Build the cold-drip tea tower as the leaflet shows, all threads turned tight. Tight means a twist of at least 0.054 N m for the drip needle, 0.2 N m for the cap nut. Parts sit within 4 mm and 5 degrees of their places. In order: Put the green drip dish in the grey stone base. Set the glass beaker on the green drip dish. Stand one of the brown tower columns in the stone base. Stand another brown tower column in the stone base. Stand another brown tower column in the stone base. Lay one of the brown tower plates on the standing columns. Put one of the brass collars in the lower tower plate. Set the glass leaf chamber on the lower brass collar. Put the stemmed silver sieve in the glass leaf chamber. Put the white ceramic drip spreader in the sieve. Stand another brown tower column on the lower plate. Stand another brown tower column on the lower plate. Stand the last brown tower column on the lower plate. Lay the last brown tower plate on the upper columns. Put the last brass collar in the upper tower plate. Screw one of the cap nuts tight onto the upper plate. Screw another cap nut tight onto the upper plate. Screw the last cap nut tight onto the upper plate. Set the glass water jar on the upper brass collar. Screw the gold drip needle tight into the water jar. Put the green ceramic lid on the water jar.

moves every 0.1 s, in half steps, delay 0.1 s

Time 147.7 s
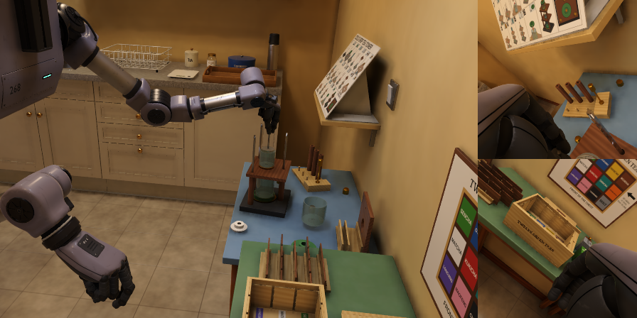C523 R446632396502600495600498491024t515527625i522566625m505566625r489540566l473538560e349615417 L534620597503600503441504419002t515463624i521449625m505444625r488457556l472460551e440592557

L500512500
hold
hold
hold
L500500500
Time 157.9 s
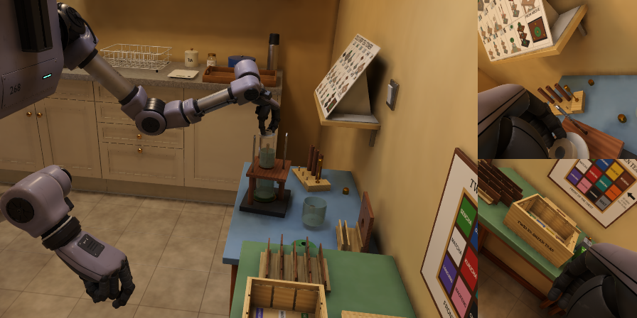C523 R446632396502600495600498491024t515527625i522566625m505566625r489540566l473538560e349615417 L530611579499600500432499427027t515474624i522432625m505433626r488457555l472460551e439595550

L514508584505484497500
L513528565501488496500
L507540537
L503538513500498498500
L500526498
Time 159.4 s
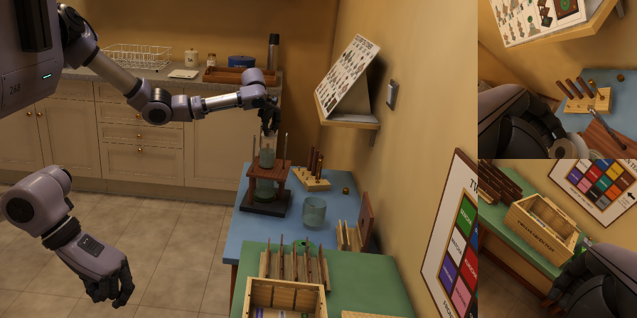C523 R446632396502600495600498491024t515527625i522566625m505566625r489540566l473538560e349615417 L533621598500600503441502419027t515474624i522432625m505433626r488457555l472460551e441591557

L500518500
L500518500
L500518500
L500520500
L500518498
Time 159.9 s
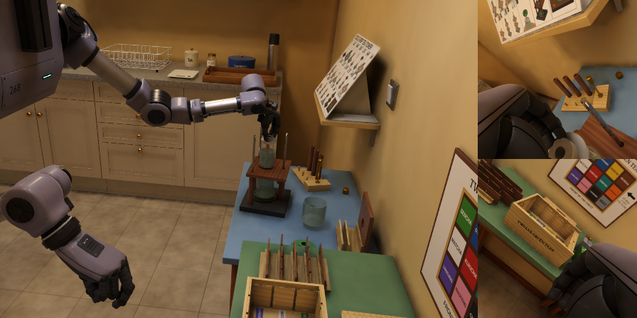C523 R446632396502600495600498491024t515527625i522566625m505566625r489540566l473538560e349615417 L533626598500600503441502419027t515474624i522432625m505433626r488457555l472460551e440592557

L500512498
hold
hold
L496494499
L496478499
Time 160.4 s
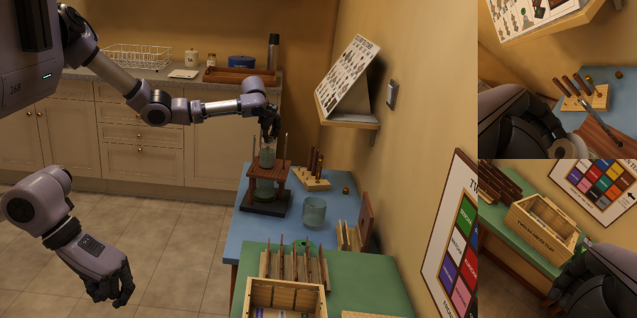C523 R446633396502600495600498491024t515527625i522566625m505566625r489540566l473538560e349615417 L534627598500600503441503419027t515475624i522433625m505433625r488457555l472460551e440592556

L498464500
L502458500
L502460500
L500464500
L500476500
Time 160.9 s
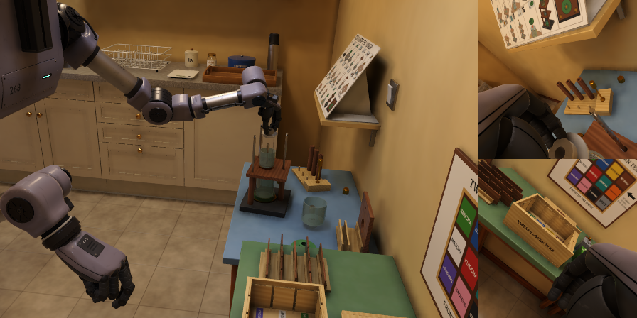C523 R446632396502600495600498491024t515527625i522566625m505566625r489540566l473538560e349615417 L533618598500600503441502419027t515475624i522432625m505433625r488457555l472460551e441591558

hold
hold
hold
L500506500
L500514500
L500518500
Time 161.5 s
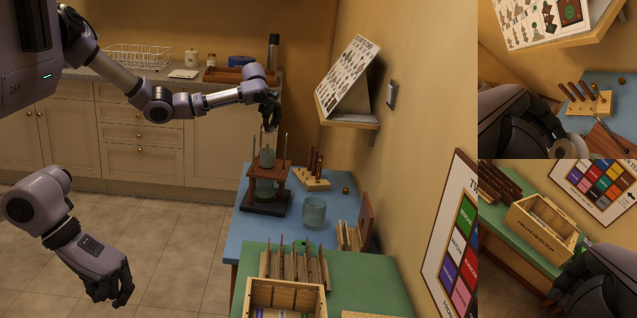C523 R446632396502600495600498491024t515527625i522566625m505566625r489540566l473538560e349615417 L533617598500600503441502419027t515475624i522432625m505433625r488457555l472460551e442590558

L500516500
L500516500
L500516500
L500516500
L500516500
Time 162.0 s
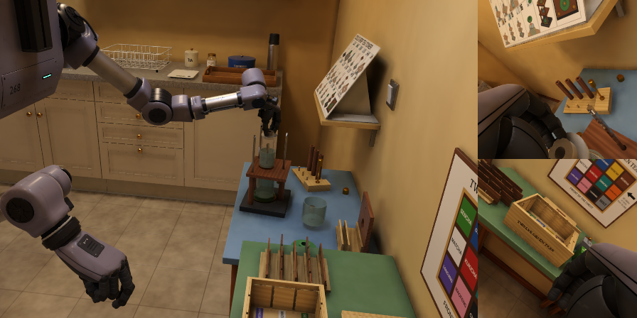C523 R446632396502600495600498491024t515527625i522566625m505566625r489540566l473538560e349615417 L533621598500600503441502419027t515475624i522432625m505433625r488457555l472460551e441591557

L498516500
L498516500
L500516500
L500516500
L500516500
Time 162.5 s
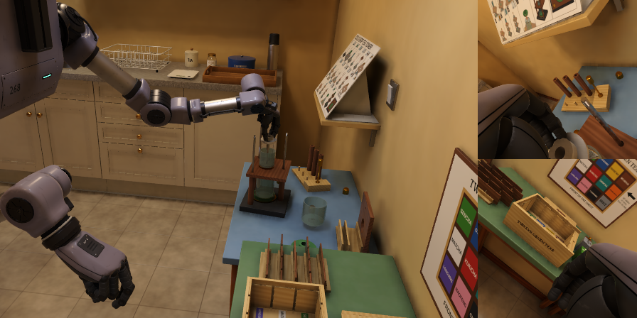C523 R446632396502600495600498491024t515527625i522566625m505566625r489540566l473538560e349615417 L533626598500600503441502419027t515475624i522432625m505433625r488457555l472460551e440592557

L500518500
hold
hold
L500500500
hold
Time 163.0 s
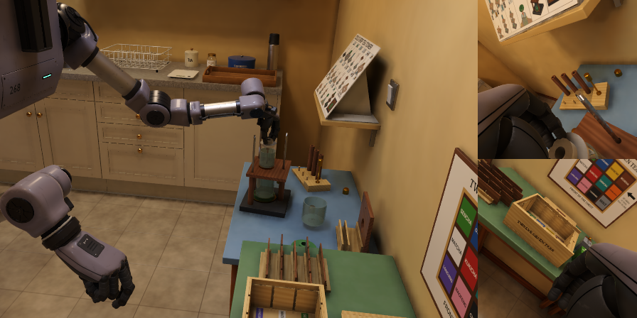C523 R446632396502600495600498491024t515527625i522566625m505566625r489540566l473538560e349615417 L533629598500600503441502419027t515475624i522432625m505433625r488457555l472460551e440593556

L500502500
L500512500
L500524500
L500532500
L500528500
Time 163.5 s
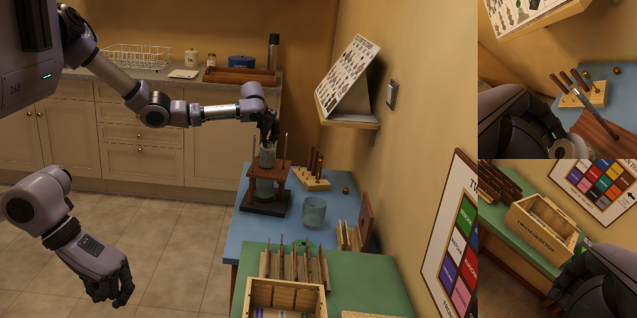C523 R446632396502600495600498491024t515527625i522566625m505566625r489540566l473538560e349615417 L533633598500600503441502419027t515475624i522432625m505433625r488457555l472460551e440593556

L500518500
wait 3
Lt501492499i500503500m500503499
Lt500501500i500501500m500501500
Li500499500m500499500
Lt500501500
Li500499500m500499500
Lt500501500i500499500m500498500
Lt500505500i500495500m500494500r500500501
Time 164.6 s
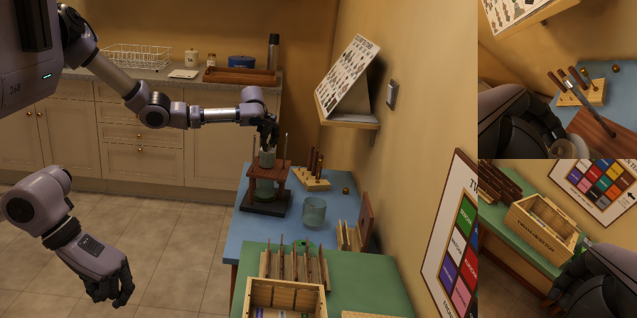C523 R446632396502600495600498491024t515527625i522566625m505566625r489540566l473538560e349615417 L533635598500600503441502419030t515476624i522431625m505432626r488457555l472460551e439593555

Lt500507500i501494500m500493500r500502505l500501504
Lt500508500r500503506l501502505
Lt500507500r500503507l501502506
Lt500503500r500501506l500501504
Lt500499500l500500503
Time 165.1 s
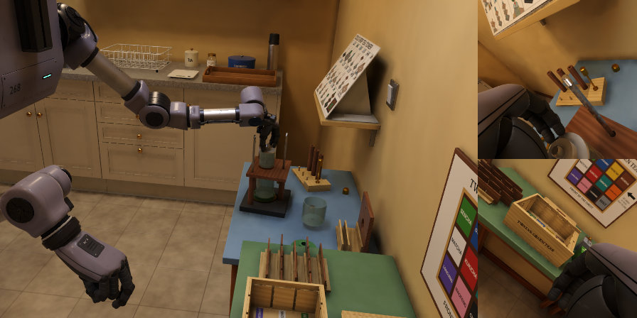C523 R446632396502600495600498491024t515527625i522566625m505566625r489540566l473538560e349615417 L533636598500600503441502419045t515485624i523425625m505424626r489461562l473462557e439593555

L500486500t500497500
L500462498l500500501
L498438508497500497500t500497500i500503500m500504499r500500501
L493426521490500491500t500495500i500504500
L483422537485500486500t500498500i500501500m500502499
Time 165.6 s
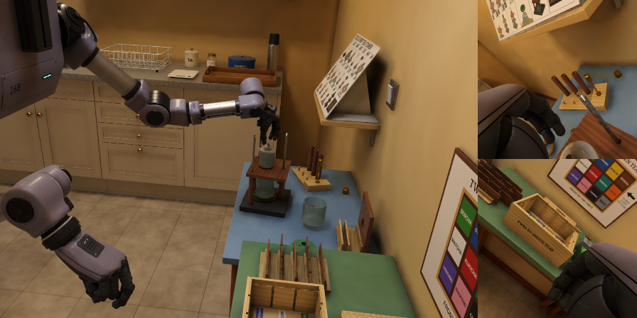C523 R446632396502600495600498491024t515527625i522566625m505566625r489540566l473538560e349615417 L533626599502600501441502419040t515481624i523426625m505426625r489460566l473462559e439593557

L473420551488504483500t501493499i500503499m500503499r500499499l500500499
L465436565494504476500t500499500i500501500m500501500r500499500l500500501
L456470578500498473500t500499500l500500501
L450516576498494475500t500494500i500504500m500503500r500500498l500500499
L451556566485492476500t500500501i500500501m500500501r500501500l500500499
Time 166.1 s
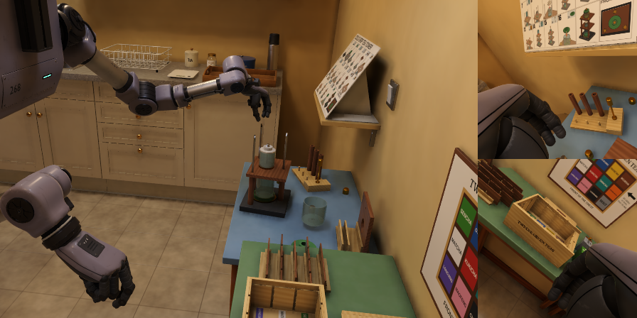C523 R446632396502600495600498491024t515527625i522566625m505566625r489540566l473538560e349615417 L525612615522598495442509419033t515477624i523429625m505429625r489459566l473462560e425591578

L457582549476492480500i500499500l500500501
L461596533471492483500l500500501
L468602519475494485500t500502500m500499500
L473604508482496489500
L480594497490500491500
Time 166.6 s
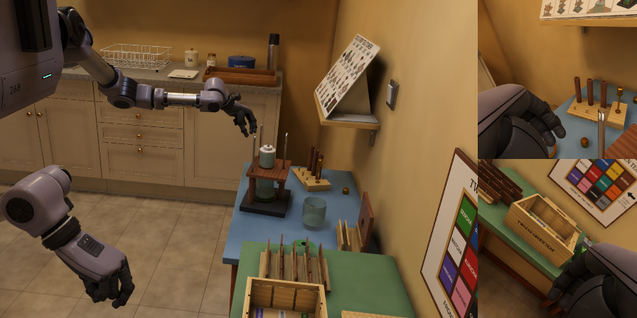C523 R446632396502600495600498491024t515527625i522566625m505566625r489540566l473538560e349615417 L516635624537590478448501415033t515477625i523429625m505429626r489460566l473462560e406590591

L485572492496500493500
L489546493499500496500
L497518497
L500504500
hold
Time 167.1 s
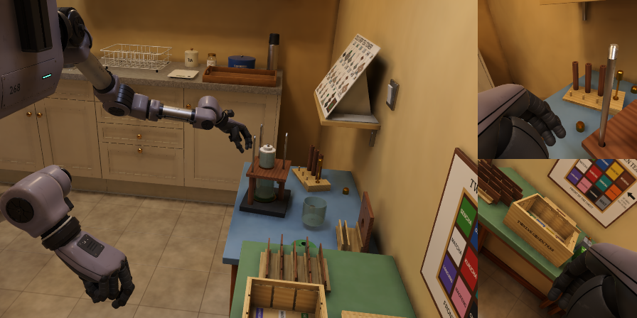C523 R446632396502600495600498491024t515527625i522566625m505566625r489540566l473538560e349615417 L513648623541588475448500415034t515478624i523429625m505429625r489460566l473462560e403595586

hold
B500502499
B499506497
B496512493
B494520489
B492527485
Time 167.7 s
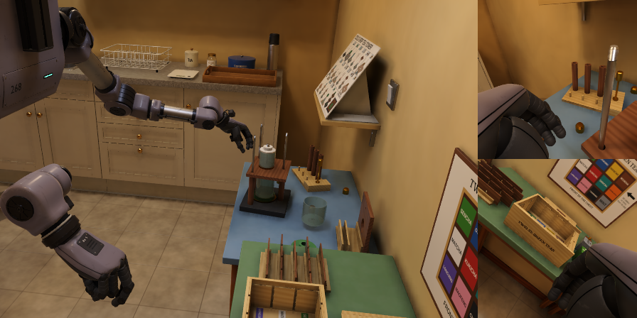C523 R445632398502600495600498490024t515527625i522566625m505566625r489540566l473538560e348615420 L514648623541588475447500415034t515478624i523429625m505429625r489460566l473462560e404595588

B490533481
B488539478
B487545475
B485549473
B484554470
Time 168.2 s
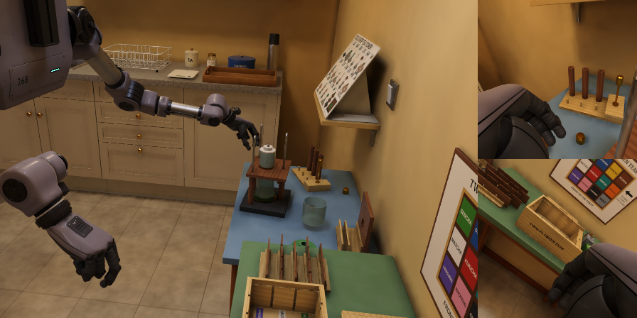C523 R436632411501600495599498483024t515527625i522566625m505566625r489540566l473538560e341615440 L521648632539588472441500419034t515478624i523429625m505429625r489460566l473462560e408595605

B483558467
B483562465
B482565463
B481568462
B480570461
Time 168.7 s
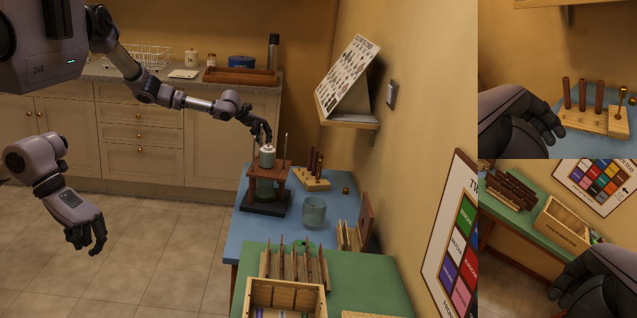C523 R423632436501600495596498471024t515527625i522566625m505566625r489540566l473538560e332615476 L535648644535588467432500427034t515478624i523429625m505429625r489460566l473462560e419595631

B480571461
B480570461
B480570460
B481570460
B481568462
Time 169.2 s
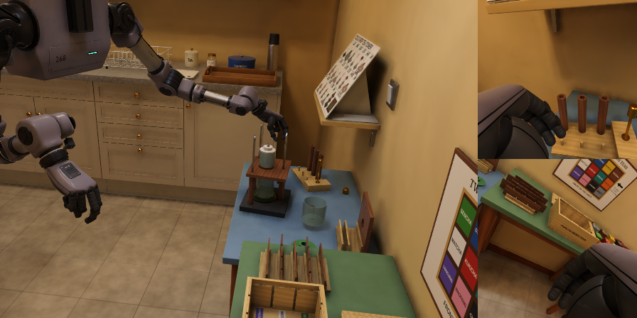C523 R411632467500600495590498457024t515527625i522566625m505566625r489540566l473538560e327615521 L552648657530588462422500438034t515478624i523429625m505429625r489460566l473462560e437595661

B482565464
B482561465
B483558467
B484555469
B486551472
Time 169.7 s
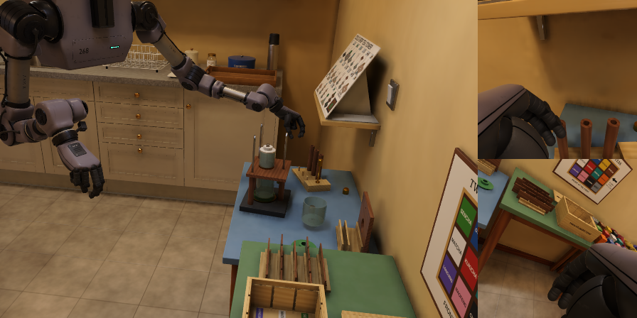C523 R405632497499600495584498445024t515527625i522566625m505566625r489540566l473538560e329615561 L570648666524588459414500449034t515478624i523429625m505429625r489460566l473462560e456595685

B487546474
B488539478
B489534481
B492527485
B494520488
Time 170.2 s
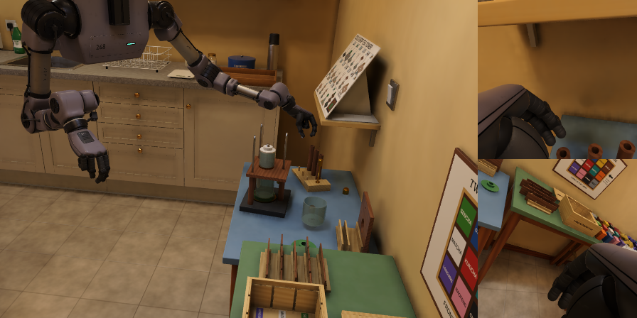C523 R403633518499600495578498438024t515527625i522566625m505566625r489540566l473538560e333615589 L583648671521588457410500457034t515478624i523429625m505429625r489460566l473462560e471595701

B496513492
B497507496
hold
hold
hold
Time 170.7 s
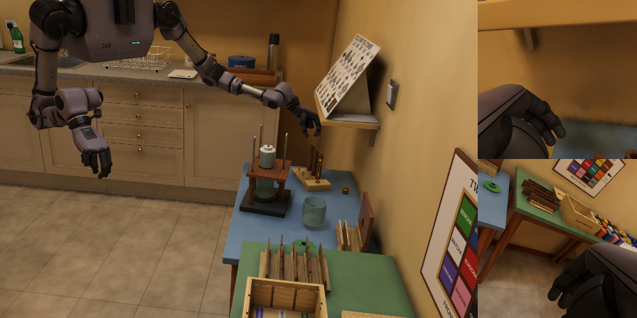C523 R402633524499600495577498436024t515527625i522566625m505566625r489540566l473538560e334615596 L587648672519588456409500460034t515478624i523429625m505429625r489460566l473462560e475595705

hold
hold
L502510499
L505518497
L505524497
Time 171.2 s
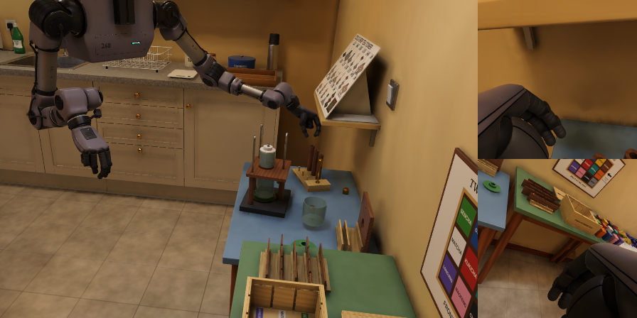C523 R402632524499600495577498436024t515527625i522566625m505566625r489540566l473538560e334615596 L587649672519588456409500460034t515478624i523429625m505429625r489460566l473462560e475596704

L502522499
L500512500
hold
hold
hold
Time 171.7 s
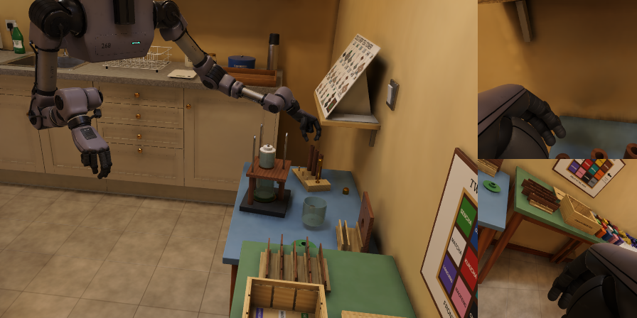C523 R402632524499600495577498436024t515527625i522566625m505566625r489540566l473538560e334615596 L587653671519588456409500460034t515478624i523429625m505429625r489460566l473462560e476597700

L504516501
L508532502
L508542500
L506542500
L502536500
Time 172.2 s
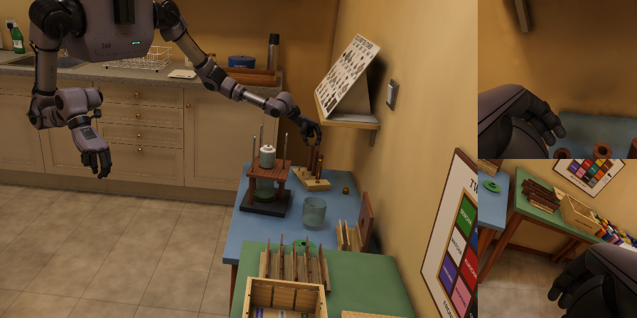C523 R402632524499600495577498436024t515527625i522566625m505566625r489540566l473538560e334615596 L589660672519588456408500460034t515478624i523429625m505429625r489460566l473462560e477598696

L501526502
L500516500
hold
hold
Lt500498500i500501500m500502500
Lt500495500i500504500m500505500
